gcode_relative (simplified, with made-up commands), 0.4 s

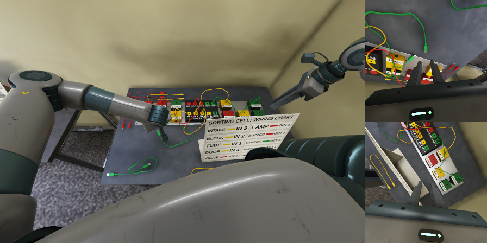R 318 -537 1095, 20 14 -97, 55 -84 -1, 28. L 494 3 912, 41 10 -91, -24 97 0, 28. Base. Head -19 58. Camera 118 -26 1522, 49 -17 -85, -33 -95 0

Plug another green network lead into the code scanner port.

T2 G91 G1 X-12.6 Y0.6 Z-28.7 A0.7 B-3.4 C-3.9 S27.9
